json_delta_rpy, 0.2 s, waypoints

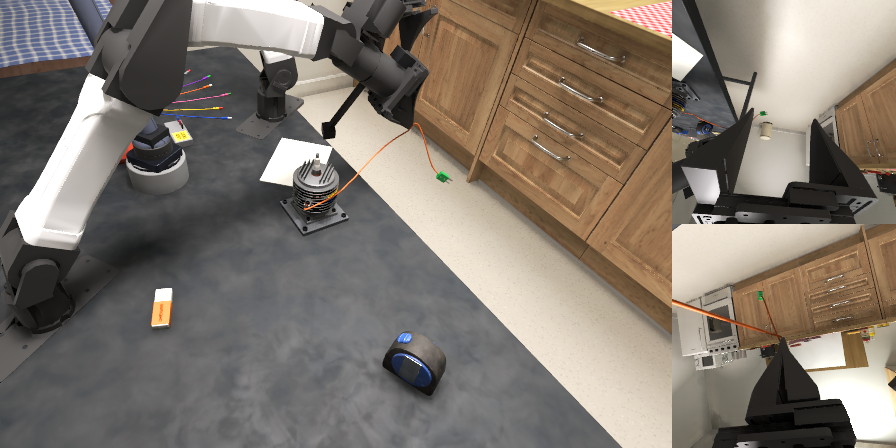R 383 223 122, 60 57 -56, -69 73 1, 0. L 278 426 146, 44 -27 -86, 54 84 1, 75. Camera 518 -475 533, -24 68 -69, 91 41 8

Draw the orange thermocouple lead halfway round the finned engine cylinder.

{"right": {"position": {"x": -25.9, "y": 9.8, "z": -4.1}, "rotation": {"roll": 0.5, "pitch": -0.1, "yaw": 4.7}}, "left": {"position": {"x": -0.1, "y": 0.1, "z": -0.2}}}
